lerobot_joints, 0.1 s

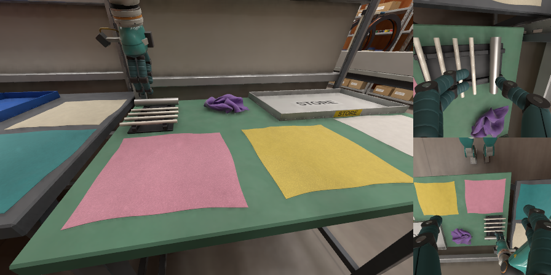R joints 119 34 -54 83 113 -115 -5, 372 10 385, 0 0 -100, 0 100 0, 126, tips 0 -75 146, 12 74 147, -12 74 147. L joints 94 27 -69 46 -104 76 34, 680 93 104, 31 -1 -95, 95 -7 31, 42, tips 0 30 145, 12 -29 146, -12 -29 146. Torso joints 481. Base. Head -9 31. Camera 197 -13 199, 84 -13 -52, -15 -99 0
{"right_j1.pos": 119.0, "right_j2.pos": 34.0, "right_j3.pos": -54.0, "right_j4.pos": 83.3, "right_j5.pos": 112.7, "right_j6.pos": -115.0, "right_j7.pos": -5.3, "right_grip.pos": 100, "right_thumb_x.pos": 0.0, "right_thumb_y.pos": -74.9, "right_thumb_z.pos": 145.6, "right_index_x.pos": 11.5, "right_index_y.pos": 73.6, "right_index_z.pos": 146.7, "right_middle_x.pos": -11.5, "right_middle_y.pos": 73.6, "right_middle_z.pos": 146.7, "left_j1.pos": 93.7, "left_j2.pos": 26.9, "left_j3.pos": -69.1, "left_j4.pos": 45.7, "left_j5.pos": -104.2, "left_j6.pos": 76.3, "left_j7.pos": 34.2, "left_grip.pos": 33, "left_thumb_x.pos": 0.0, "left_thumb_y.pos": 29.9, "left_thumb_z.pos": 145.3, "left_index_x.pos": 11.5, "left_index_y.pos": -28.8, "left_index_z.pos": 146.3, "left_middle_x.pos": -11.5, "left_middle_y.pos": -28.8, "left_middle_z.pos": 146.3, "t1.pos": 481.3, "forward.pos": 0.0, "left.pos": 0.0, "turn_left.pos": 0.0, "pan.pos": -8.5, "tilt.pos": 31.4}

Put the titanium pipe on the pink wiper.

{"right_j1.pos": 119.0, "right_j2.pos": 34.0, "right_j3.pos": -54.0, "right_j4.pos": 83.3, "right_j5.pos": 112.7, "right_j6.pos": -114.9, "right_j7.pos": -5.2, "right_grip.pos": 100, "right_thumb_x.pos": 0.0, "right_thumb_y.pos": -74.9, "right_thumb_z.pos": 145.6, "right_index_x.pos": 11.5, "right_index_y.pos": 73.6, "right_index_z.pos": 146.8, "right_middle_x.pos": -11.5, "right_middle_y.pos": 73.6, "right_middle_z.pos": 146.8, "left_j1.pos": 94.4, "left_j2.pos": 20.6, "left_j3.pos": -69.3, "left_j4.pos": 33.9, "left_j5.pos": -105.2, "left_j6.pos": 72.0, "left_j7.pos": 33.2, "left_grip.pos": 33, "left_thumb_x.pos": 0.0, "left_thumb_y.pos": 30.0, "left_thumb_z.pos": 145.4, "left_index_x.pos": 11.5, "left_index_y.pos": -29.3, "left_index_z.pos": 146.3, "left_middle_x.pos": -11.5, "left_middle_y.pos": -29.3, "left_middle_z.pos": 146.3, "t1.pos": 481.3, "forward.pos": -0.1, "left.pos": -0.1, "turn_left.pos": 0.0, "pan.pos": -8.5, "tilt.pos": 31.4}
